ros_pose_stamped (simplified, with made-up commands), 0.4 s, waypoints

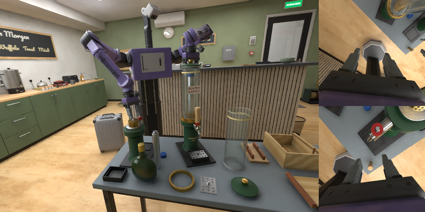R 466 -237 194, 19 12 -97, 53 -85 0, 52. L 485 135 421, 0 0 -100, 0 -100 0, 60. Base. Camera 1296 -340 498, -91 29 -29, 32 95 -7
right_pose: {position: {x: 0.4657, y: -0.2370, z: 0.1941}, orientation: {x: -0.954, y: -0.276, z: -0.111, w: 0.030}}
right_gripper: {position: 0.0521}
left_pose: {position: {x: 0.4854, y: 0.1347, z: 0.4208}, orientation: {x: 1.000, y: -0.001, z: 0.002, w: 0.002}}
left_gripper: {position: 0.0604}
base: {forward: 0.0000, left: 0.0000, turn_left: 0.000}

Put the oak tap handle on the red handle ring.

right_pose: {position: {x: 0.3992, y: -0.2491, z: 0.0969}, orientation: {x: -0.874, y: -0.486, z: 0.000, w: 0.003}}
left_pose: {position: {x: 0.4856, y: 0.1353, z: 0.4206}, orientation: {x: 1.000, y: -0.001, z: 0.002, w: 0.003}}
base: {forward: 0.0000, left: 0.0000, turn_left: 0.001}
